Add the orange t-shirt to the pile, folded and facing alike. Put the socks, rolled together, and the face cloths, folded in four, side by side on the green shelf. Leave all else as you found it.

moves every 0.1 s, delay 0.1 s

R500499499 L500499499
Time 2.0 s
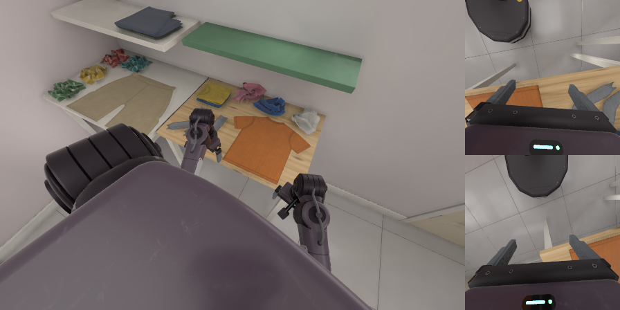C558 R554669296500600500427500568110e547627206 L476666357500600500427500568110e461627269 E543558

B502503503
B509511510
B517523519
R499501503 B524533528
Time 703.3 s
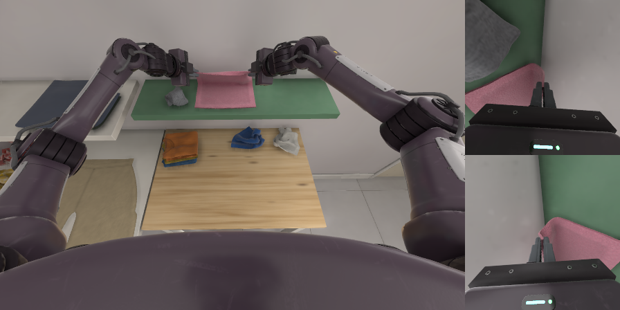C558 R520607413462562569499574433004e591565304 L466607412537562569500425567002e408579297 E500558

R502499484499500500500 L500498481
R502500483 L500499480
R502501484 L500500481
R502503484 L500502481
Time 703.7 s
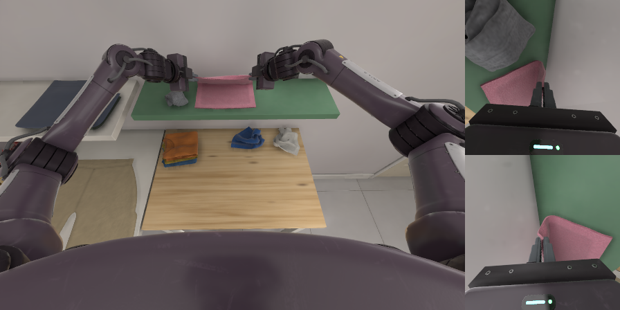C558 R521607407462562568499574432004e596566301 L466607404537562569500426567002e403581293 E500558

R502505484 L500504481499500500500
R502508485 L500507481
R502509485 L500508482
R502509486 L499509484
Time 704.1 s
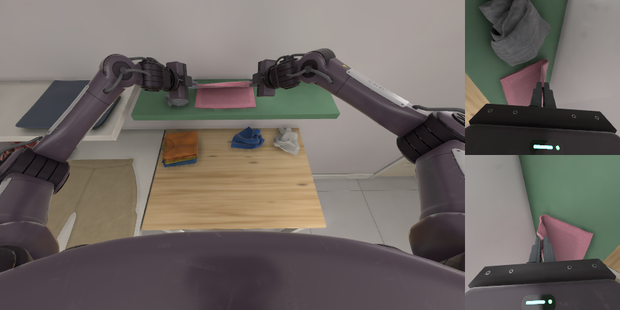C558 R521610401462562568499574432004e600568298 L466609397537563569500426567002e399583289 E500558

R502509488 L500509485
R502510490 L500509487
R502510491 L499510488
R502509492 L499511490e496500496
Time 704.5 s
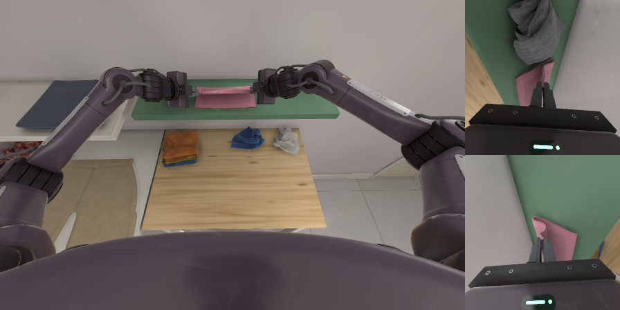C558 R521614396462562568499574432004e603570296 L467613391537562568500426567002e396585284 E500558

R502509493 L500510492
R502508494 L499509493
R502507495 L499509494
R501505497 L499506495
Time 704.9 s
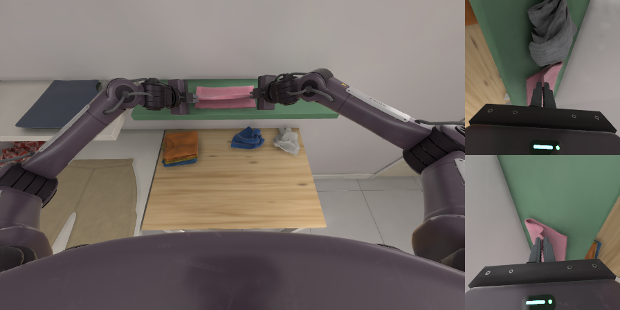C558 R521618394462563568499574432004e604572294 L467618388538563568500426568002e394585281 E500558

R501502498
hold
hold
hold
R502499501 L499500500
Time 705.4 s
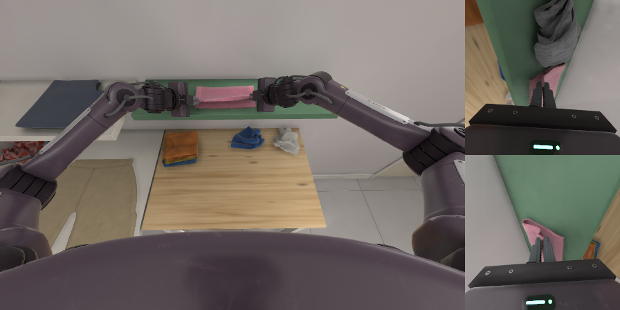C558 R521619393462563568500574432004e604573294 L467619387538563568500426568002e393586280 E500558

R502499502
R501499504 L499499500
R501498504
R502498505501500499500 L499499501501500501500
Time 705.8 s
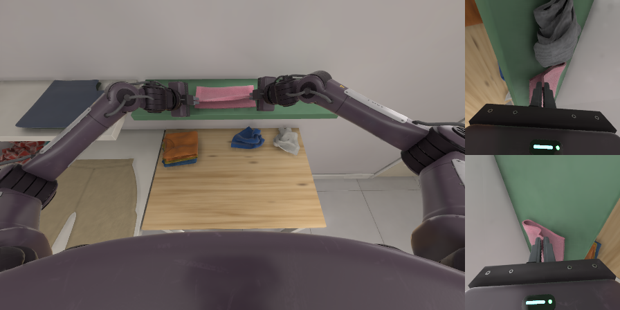C558 R521619395462563568500574432004e604573294 L467619387538562568500426567002e393586281 E500558

R502499505
R502499504 L499500500
R502499503500501500500 L498500500
hold
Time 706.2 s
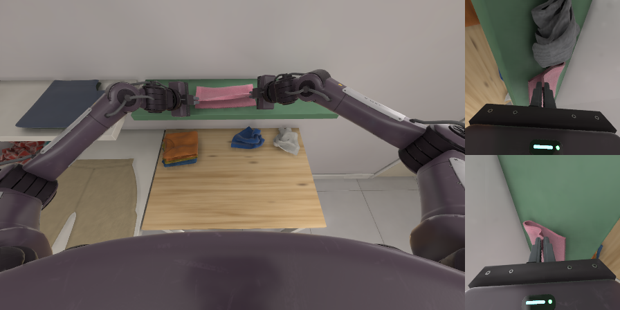C558 R521619396462562569500574433004e603573295 L467619388537562569500426567002e393586281 E500558

hold
hold
R500499498 L500499498500500500500
R500499498500500500500
R501499499
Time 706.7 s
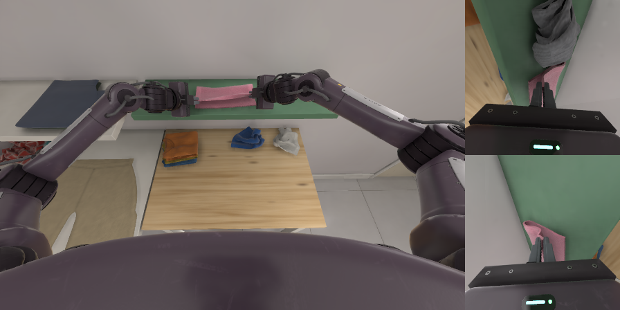C558 R521619396463562569500574433004e602573295 L467619388538562569500426567002e393586281 E500558

hold
R500499499 L500499499
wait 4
R501499498500500500514 L500499498500500500513
hold
hold
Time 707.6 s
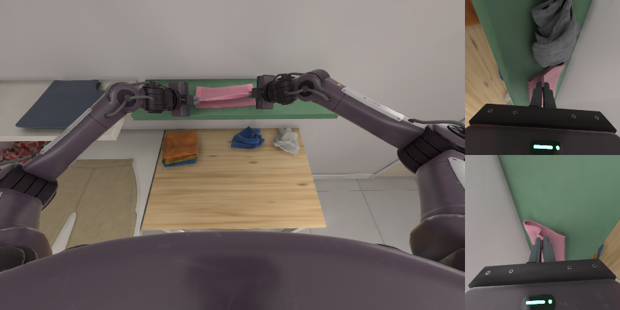C558 R521619396462562569500574433004e602573295 L467619388538562569500425567002e393586280 E500558

hold
hold
L501499499
hold
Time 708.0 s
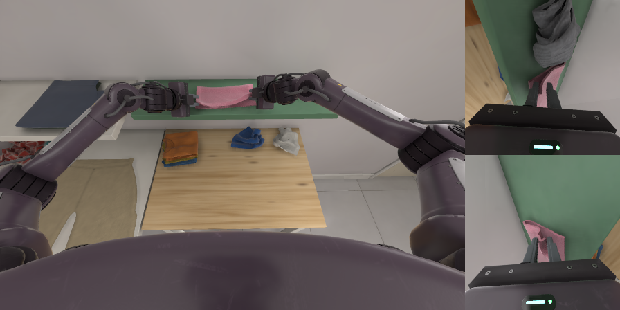C558 R521619396463562569500574433018e602573295 L467619388538562569500426567015e393586280 E500558

R500499499
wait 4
R502499497 L499499497
R505499496 L497499496
R508499492 L495499492500499500500
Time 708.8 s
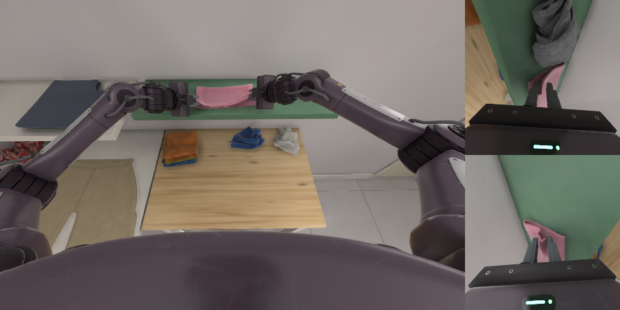C558 R521619396462562569500574433018e603573295 L467619387538562569500426567015e393586280 E500558

R510499488 L494498488
R511499484 L493497484
R513498480 L492497480
R514497479 L492497478
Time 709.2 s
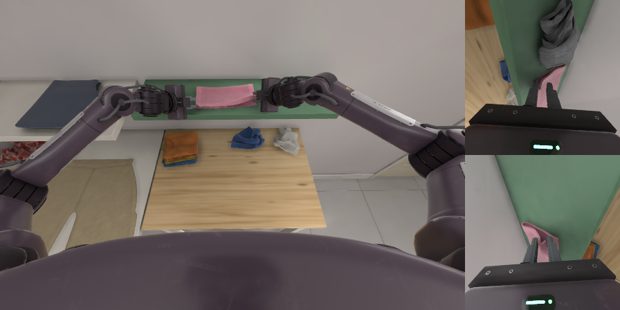C558 R525619392463562569500574433018e607572291 L464618383537562569500426567015e390585276 E500558

R515497479 L492495477
R515495480 L493493478
R513492481 L495492479
R510490485 L497491483
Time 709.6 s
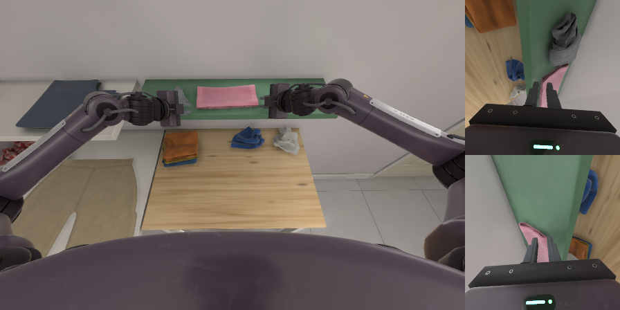C558 R532618383463562569500574433018e615571284 L461617374537562569500426567015e384582270 E500558

R507489489 L497492487
R504491493 L498495492
L499498496
hold
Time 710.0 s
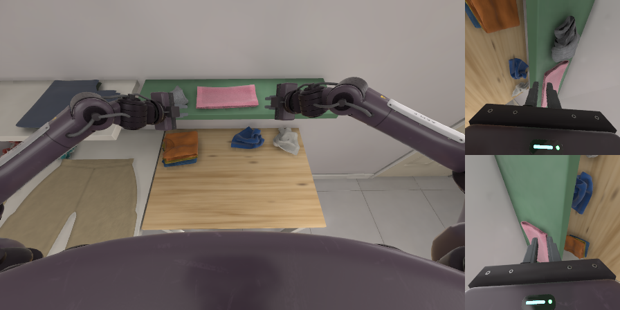C558 R535614379462562569500574433018e618569280 L459614369537562569500426567015e381579266 E500558

L500499499
hold
hold
hold
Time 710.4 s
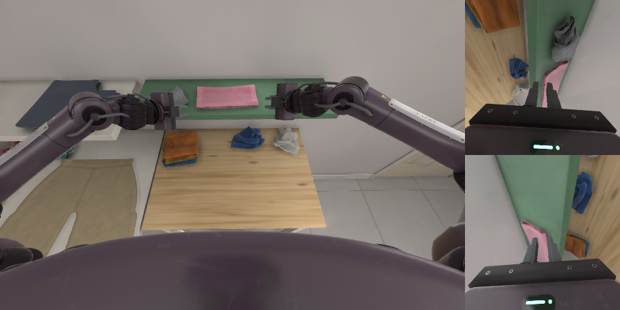C558 R535613379462562569500574433018e618569280 L459614368537562569500426567015e381579266 E500558

R500498498
L501499499
hold
hold
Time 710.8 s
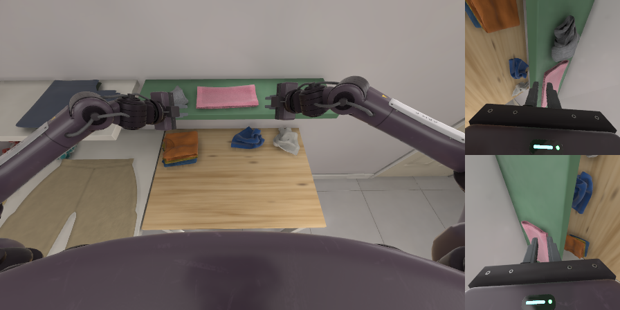C558 R535613378462562569500574433018e618569280 L459613368537562569500426567015e381579266 E500558

L500499498
B500499500
B500491500
B501478501
L504499499500500501500 B501465502
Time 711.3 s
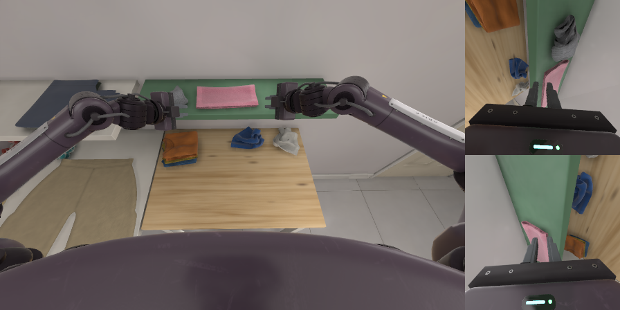C558 R535613378463562569500574433018e620569280 L460613368537562569499426567015e382579266 E500558

B501457502
B501457502
B501464502
B501477501
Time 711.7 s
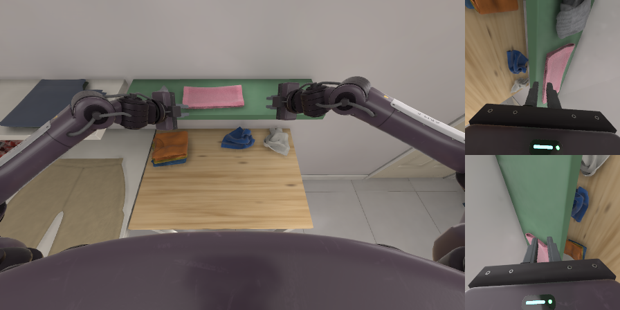C558 R536613378462562569500574433018e618569279 L460613368537562569500426567015e381579267 E500558

R489498498500500499500
hold
hold
hold
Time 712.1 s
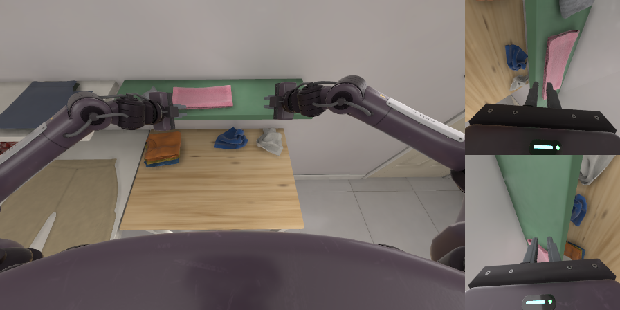C558 R533613378462562569500574433018e616569281 L458613368537562569500426567015e378578265 E500558

hold
hold
hold
hold
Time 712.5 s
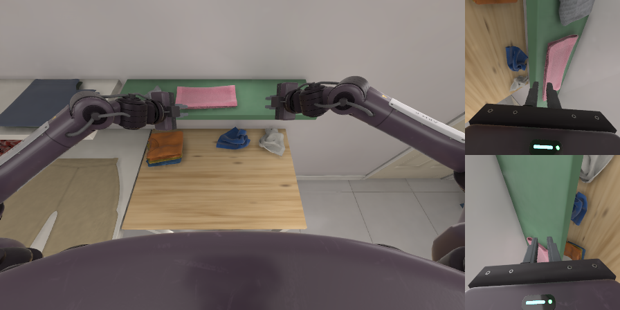C558 R535613378463562569500574433018e619569280 L460613368537562569500426567015e381579266 E500558

hold
hold
R504499492500500500524 L501498499499497499526
R513499485 L505496501498494498500
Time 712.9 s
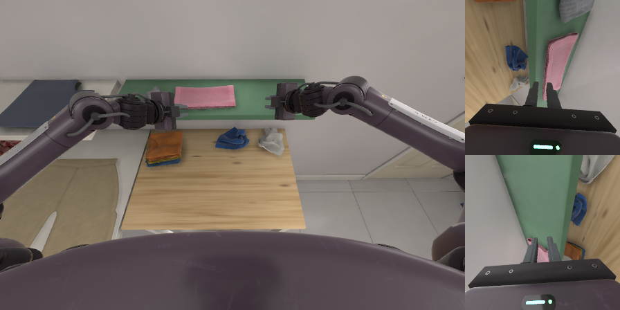C558 R535613378463562569500574433018e618569280 L459613368537562569500426567015e381579266 E500558

R519499481 L508494501497492498500
R520500480 L508494502496491498500
R518500479 L509495503496490497500
R516499480 L508496504495489496500
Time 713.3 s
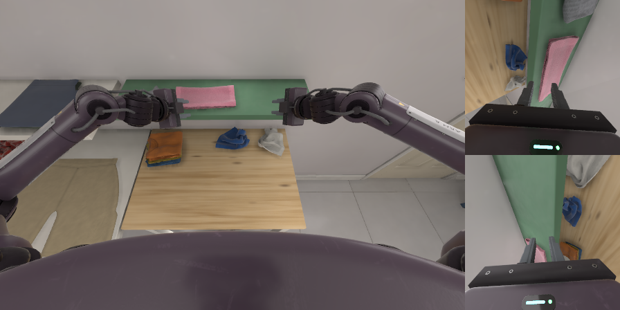C558 R541613371463562569500574433033e623567272 L462612369531564570490429570041e384581271 E500558

R512500483498502502500 L508496504495488496500
R508500486497505505500 L509495505495487496500
R507500487496507508500 L510496506494486496500
R508501486495508509500 L510497506494486496500
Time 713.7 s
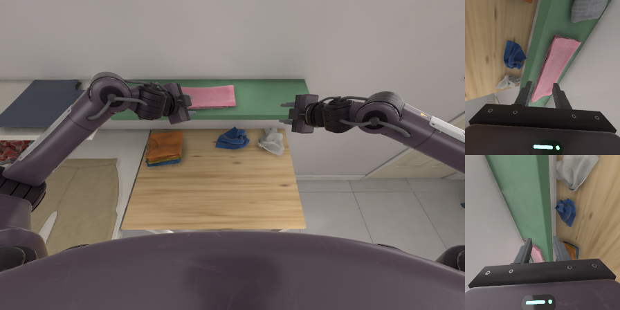C558 R547613364463563569495572431042e628564264 L466610372522568570473436571041e391584280 E500558

R509501486495508509500 L512497506494486495500
R508501486495508509500 L512496507493485495500e528492530
R506503486494509509500 L512496508493484495500e527484531
R506503487494509510500 L513497508493484495500e526478529
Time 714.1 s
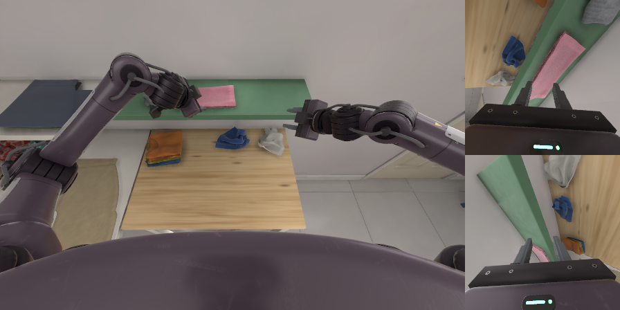C558 R550614358463563568476565428042e630561257 L471609375512574567453445569041e403584292 E500558

R506504487494509510500 L514499508493484495500e522466528
R506505487494509510500 L513498509494484495500e521457526
R505505488494509510500 L512498509496483494500e521466520
R505505489494509509500 L513498509497483493500e524477516
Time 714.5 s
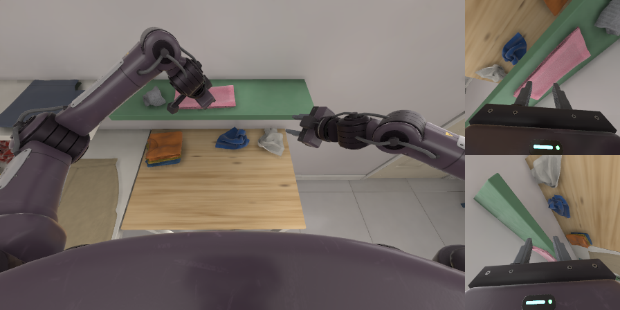C558 R553616353463563568457553427042e631559251 L477608380502580561433456560041e412570304 E500558

R504506490495509509500 L515500510498484492500e525485513
R503507490495509510500 L515501512499484492500e525487511
R502507491494509510500 L515502513500484492500e526488509
R502507493494509509500 L516502513500485492500e528487508
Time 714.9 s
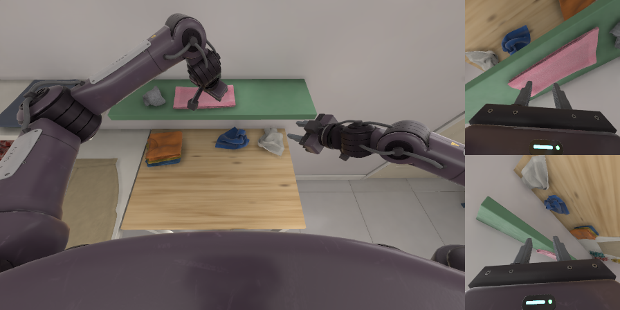C558 R555619349463563568439539430042e632557247 L484609385496582558416466542041e422562310 E500558

R502508493495508509500 L515503512500485493500e527488508
R501508493495508509500 L514503512500485493500e528489507
R501507495495508508500 L514503511500486493500
R501507496496507507500 L512504511500487494500
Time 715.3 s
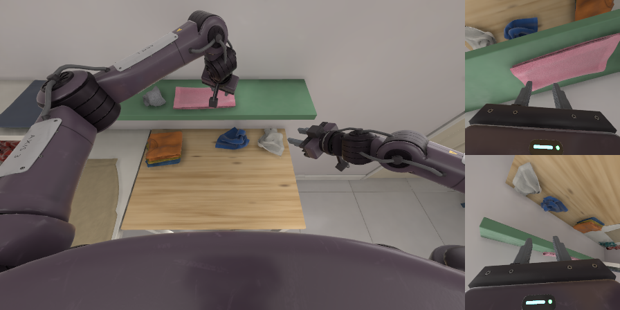C558 R557623346462564567426523437042e632556246 L491610392492583556405477521041e434556313 E500558

R500507496496507507500 L510505510500488494500
R500507496496507507500 L509506508500489494500
R499507498496506506500 L508507507500492496500
R499507498497505506500 L507510506500495497500
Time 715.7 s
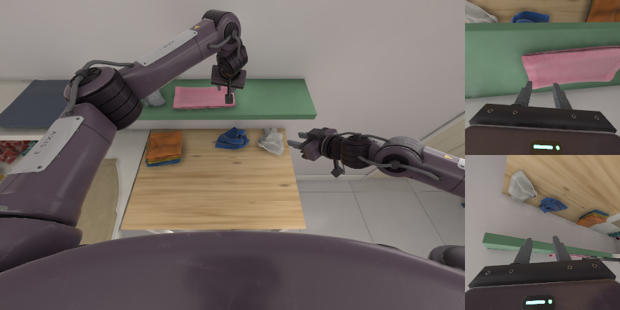C558 R557626345462564567418510444042e632556245 L496613397489584553401485502041e445556314 E500558

R499505498497504505500 L506516505
R499504498497504504500 L504520503500499499500
L501513500
R499500498
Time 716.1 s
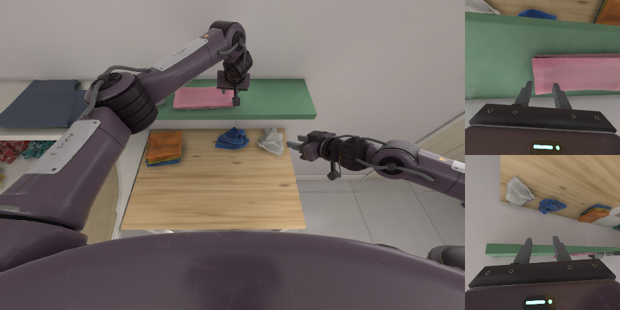C558 R557629345462564566413501450042e632557246 L499620400488584552401488497041e451559313 E500558

L498499498
hold
hold
hold
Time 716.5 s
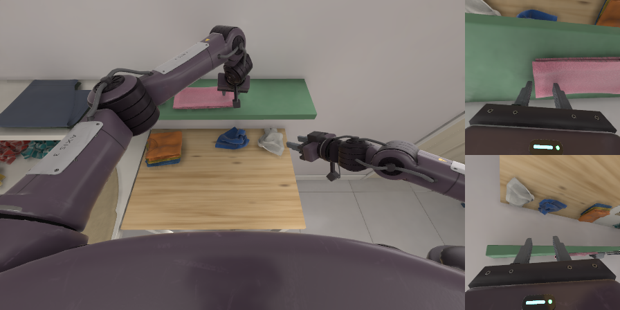C558 R557629345462564566413500450042e632557246 L499621400488584553401488497041e451559313 E500558

R499500500
hold
hold
hold
L498500498
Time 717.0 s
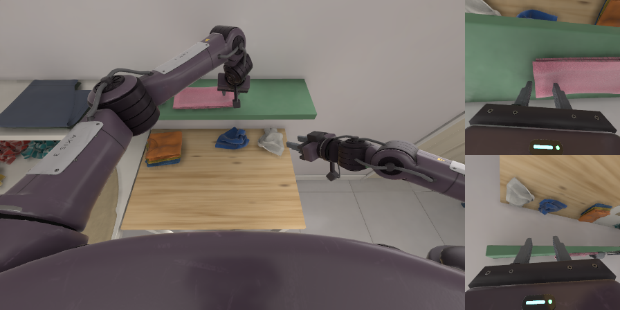C558 R557629345462564566413500450042e632557246 L499621400488584553401488497041e451559313 E500558

L498502498
L498503498
L499502498
L499502498
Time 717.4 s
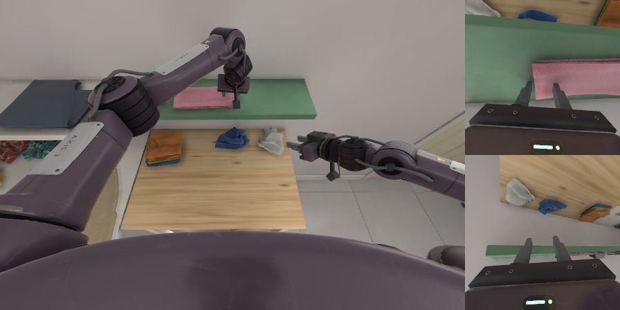C558 R557629345462564566413500450042e632557246 L499622400488584553401488497041e451560313 E500558

L499503498
L498503498
hold
hold
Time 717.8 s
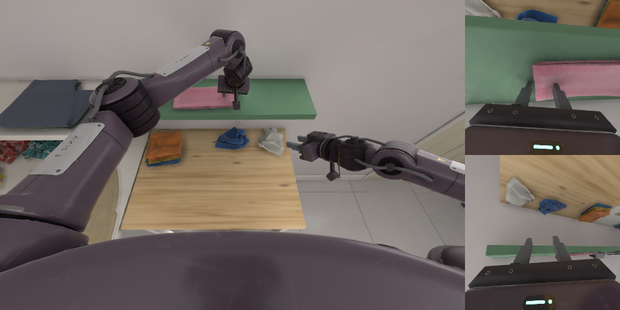C558 R557629345462564566413500450042e632557246 L499623400488584553401488497042e451560313 E500558

L499501498500500500494
L499502498
L498503498
hold
L498503498499500500493
hold
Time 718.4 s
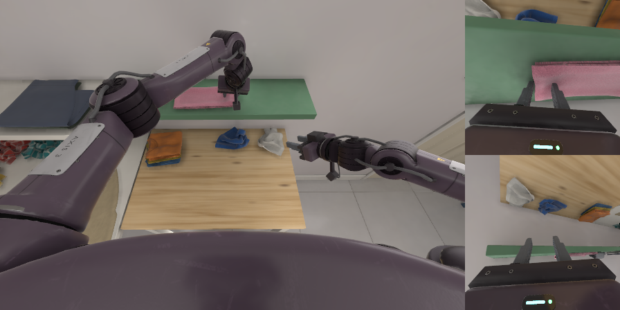C558 R557629345462564566413500450042e632557246 L499623400488584553401488497036e451560313 E500558

L499504498500500500493
hold
L500504498499501499493
hold
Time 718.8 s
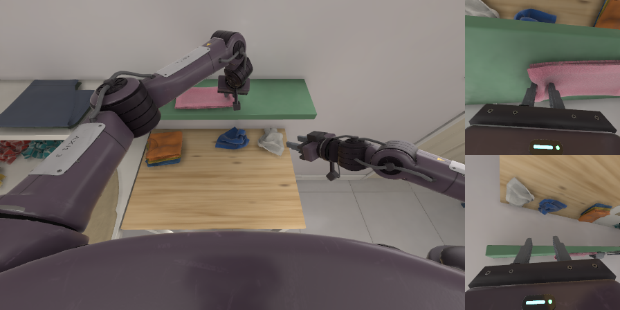C558 R557629346462564567413500450042e632557247 L499623400487583554401487496024e452560314 E500558

L500504498499500499493
L500503498
L500503498499500499494
hold
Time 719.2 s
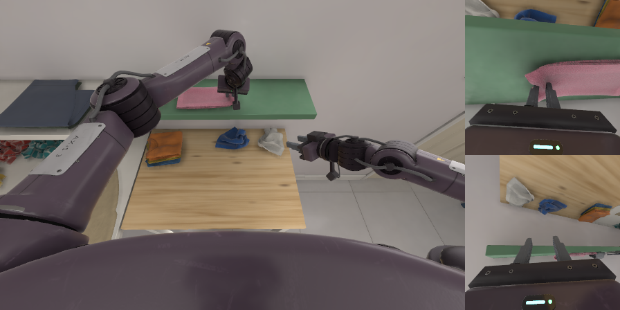C558 R557629346462564566413500450042e632557247 L499623401488584553401487497013e452560314 E500558

L500504498500501499495
L500504498500501499495
hold
hold
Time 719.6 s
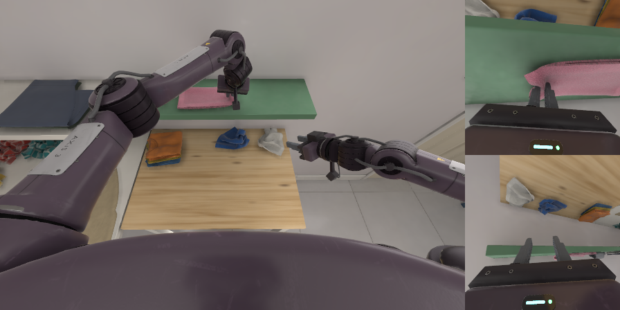C558 R557629346462564566413500450042e632557247 L499622401488584554401488497008e451560314 E500558

hold
L500503498
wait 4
L499499498500500498500
L500498498499500496500
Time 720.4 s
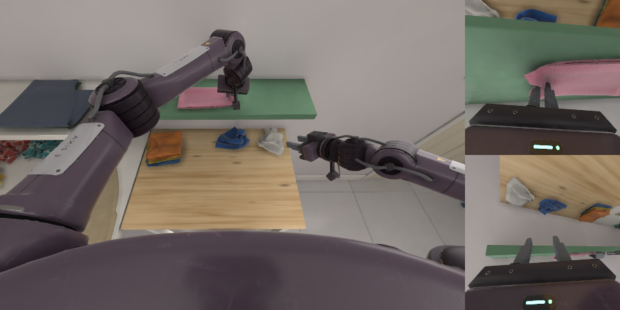C558 R557629345462564566413500450042e632557247 L499622400488584553401488497007e451560313 E500558

L500497498499500495500
L499495498500500495500
L498493498500500494500
L497491498500500494500
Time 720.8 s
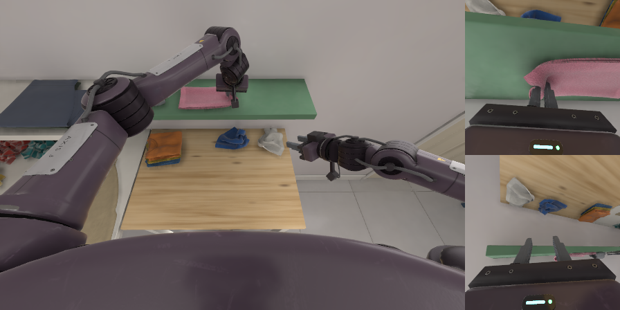C558 R557629345462564566413500450042e632557246 L499621400494585553400494497007e448560313 E500558

L497490498500500494500
L497489498500500493500
L497489498500500492500
L497489498500500492500
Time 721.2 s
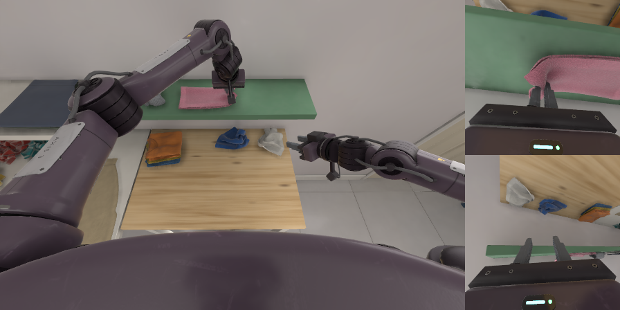C558 R557629345462564566413500450042e632557246 L498616400502585552400504497007e442560313 E500558

L496489499500500492500
L495489498500500492500
L493488498501500492500
L491488498501500491500
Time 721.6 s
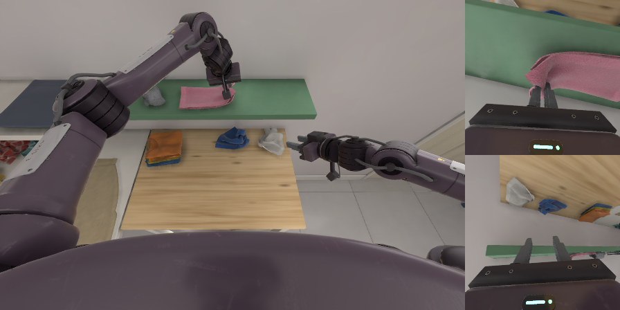C558 R557629345462564566413500450042e632557246 L497612400512584553401516497006e435561313 E500558

L490488498500500491500
L489488498500500491500
L488489498500500491500
L486490497500500491500
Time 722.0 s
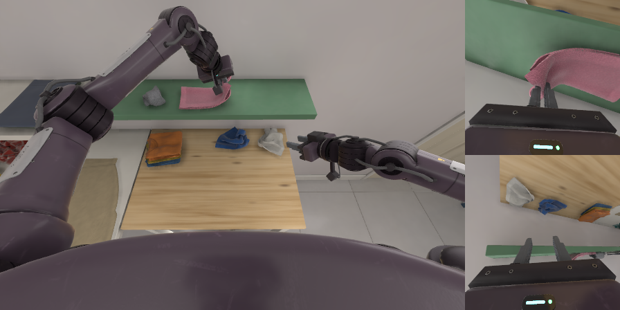C558 R557629345462564566413500450042e632557246 L493607400523582553404529497006e427563311 E500558

L484490498501500492500
L481491498501499493500
L477493497500499493500
L474493498500499492500e478501490
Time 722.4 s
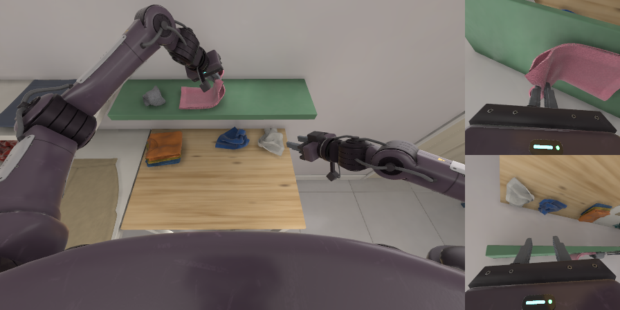C558 R558629345462564566413500450042e632557246 L486603399532578554408540496006e418565307 E500558

L474496498500499493500e480501490
L476498498500499495500
L478502498500500496500
L479505498501500497500
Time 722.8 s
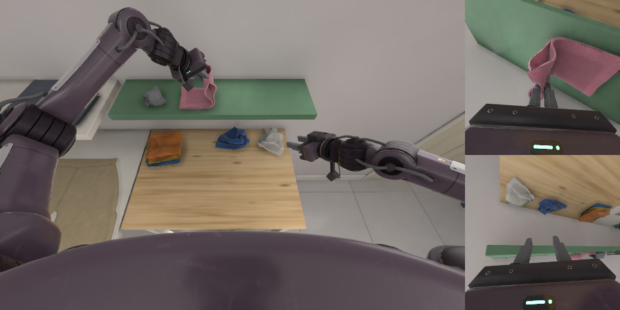C558 R558629345462564566413500450042e632557246 L476602399538575554412548495006e409566303 E500558

L479508498501499498500
L480508497
L483509497500499499500
L484509498
